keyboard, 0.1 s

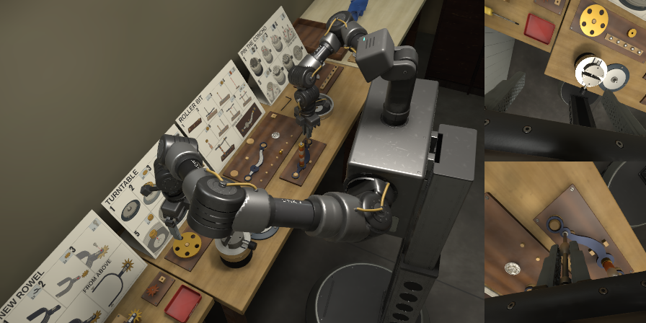R 116 1310 1272, 0 100 0, 54 0 -84, 14. L -282 1031 700, 0 100 0, 36 0 93, 110. Base. Camera 2261, -9 75 66, 99 12 0

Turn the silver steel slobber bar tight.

R> e5 x14
